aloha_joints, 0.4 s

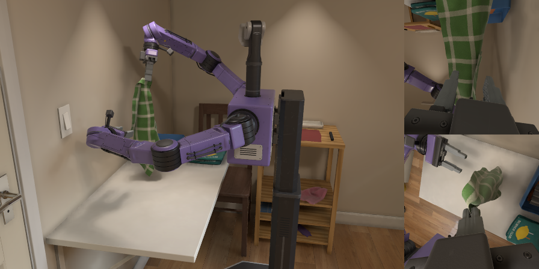R joints 129 19 85 62 -6 -121 63, 516 -32 1260, 2 34 -94, 51 -82 -28, 2. L joints 78 47 101 75 137 82 -121, 577 107 1052, -10 -98 -18, 97 -14 21, 44. Torso joints 717. Base. Camera -71 1509 1526, 21 -93 -31, -98 -22 0
[1.365, 0.814, 1.767, 1.303, 2.384, 1.429, -2.119, 0.47, 2.252, 0.323, 1.488, 1.083, -0.113, -2.103, 1.094, 0.03, 0.717, 0.000, 0.000, 0.000]

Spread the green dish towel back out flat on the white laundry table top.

[1.388, 0.728, 1.745, 1.232, 2.362, 1.441, -2.082, 0.44, 2.251, 0.325, 1.488, 1.083, -0.114, -2.103, 1.092, 0.00, 0.717, 0.000, 0.000, 0.000]
